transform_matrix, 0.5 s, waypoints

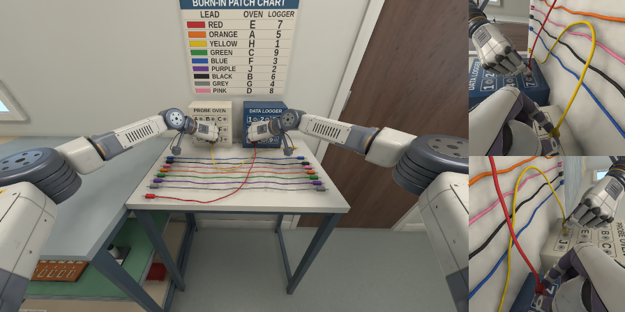R 757 -89 56, 71 2 -71, -4 100 0, 1, tips 17 36 124, 16 58 125, 6 45 64, -10 43 56, -22 42 51. L 756 98 57, 71 -5 -71, 7 100 0, 0, tips 17 -37 124, 17 -58 125, 6 -45 62, -10 -43 56, -22 -41 51. Base. Head 0 34. Camera 138 0 399, 83 0 -56, 0 -100 0
right matrix: -0.707 -0.036 0.706 0.757 -0.028 0.999 0.022 -0.089 -0.706 -0.005 -0.708 0.056; gripper: 0.001; thumb: 0.017 0.036 0.124; index: 0.016 0.058 0.125; middle: 0.006 0.045 0.064; ring: -0.010 0.043 0.056; little: -0.022 0.042 0.051
left matrix: -0.705 0.070 0.706 0.756 0.049 0.998 -0.051 0.098 -0.707 -0.001 -0.707 0.057; gripper: 0.000; thumb: 0.017 -0.037 0.124; index: 0.017 -0.058 0.125; middle: 0.006 -0.045 0.062; ring: -0.010 -0.043 0.056; little: -0.022 -0.041 0.051
base: 0.000 0.000 0.000
head: 0.001 0.599

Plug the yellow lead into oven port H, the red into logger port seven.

right matrix: -0.707 -0.053 0.706 0.761 -0.041 0.999 0.034 -0.091 -0.706 -0.005 -0.708 0.053; gripper: 0.000; thumb: 0.020 0.070 0.107; index: 0.023 0.024 0.106; middle: 0.006 0.045 0.065; ring: -0.010 0.042 0.057; little: -0.022 0.042 0.052
left matrix: -0.704 0.079 0.705 0.760 0.055 0.997 -0.057 0.099 -0.708 -0.001 -0.707 0.057; thumb: 0.021 -0.072 0.105; index: 0.023 -0.023 0.105; middle: 0.006 -0.045 0.063; little: -0.021 -0.041 0.052
head: -0.001 0.600
